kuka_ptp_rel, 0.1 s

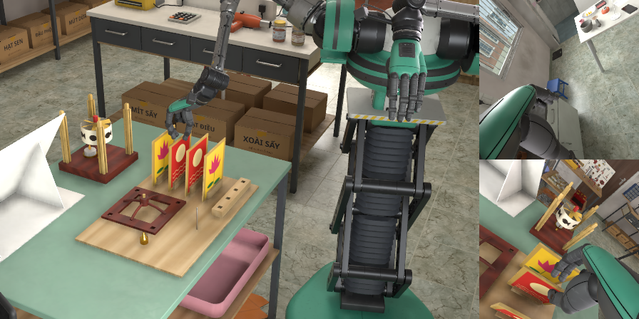R joints 41 125 -84 121 56 -62 130, 141 -633 175, 1 0 -100, -33 -94 0, 19, tips 16 30 124, 24 63 126, 6 64 125, -10 40 66, -22 39 59. L joints 117 8 -88 81 -101 89 -106, 488 -92 483, 0 0 -100, -100 0 0, 96, tips 15 12 123, 21 -106 124, 4 -106 125, -13 -107 122, -28 -104 102. Torso joints 362. Base. Camera 1775 -304 1056, -86 -8 -50, -11 99 3

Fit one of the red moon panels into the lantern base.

R: PTP_REL {A1 -0.17, A2 -0.86, A3 -0.45, A4 -0.44, A5 -0.65, A6 0.17, A7 0.76}
R: GRIP(12.5)
R: SET_thumb({thumb_x -0.9, thumb_y -2.7, thumb_z 1.0})
R: SET_index({index_x 1.0, index_y 0.3, index_z 1.0})
R: SET_middle({middle_x 0.0, middle_y -1.2, middle_z 1.0})
R: SET_ring({ring_x 0.0, ring_y 0.0, ring_z 2.0})
R: SET_little({little_x 0.0, little_y 0.0, little_z 2.0})
